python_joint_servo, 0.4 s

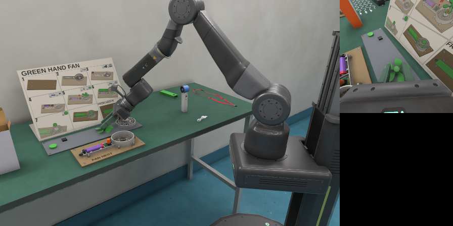R joints 18 54 78 81 26 76, 710 -117 836, 73 22 -64, 29 -96 0, 31. Torso joints 429. Base. Camera 312 840 1335, 11 -91 -41, -99 -12 0
arm.servo_j([0.309, 0.938, 1.353, 1.420, 0.454, 1.326])
arm.gripper.move(0.031)
torso.move(0.429)
base.move(0.000, 0.000, 0.000)

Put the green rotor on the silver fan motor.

arm.servo_j([0.310, 0.947, 1.353, 1.439, 0.449, 1.309])
arm.gripper.move(0.000)
